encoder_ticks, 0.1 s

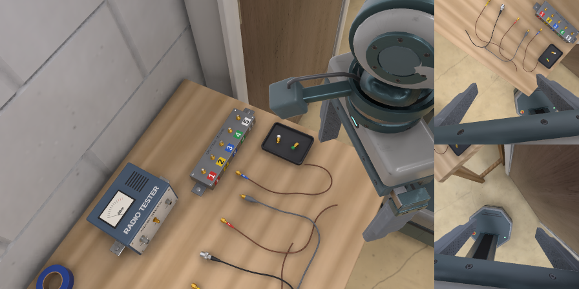R joints 141 19 -145 136 113 -38 81, 415 -150 1206, 0 0 -100, 0 -100 0, 128. L joints 79 44 -79 90 82 -94 46, 660 294 1120, 0 0 -100, 0 -100 0, 128. Torso joints 902. Camera 807 448 1562, 0 -50 -87, -96 24 -14
3657,2266,401,3600,3338,1611,2973,128,2952,2544,1151,3077,2985,980,2570,128,902

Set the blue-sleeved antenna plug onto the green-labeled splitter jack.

3650,2261,394,3600,3325,1621,2980,128,2946,2542,1150,3074,2980,986,2568,128,880
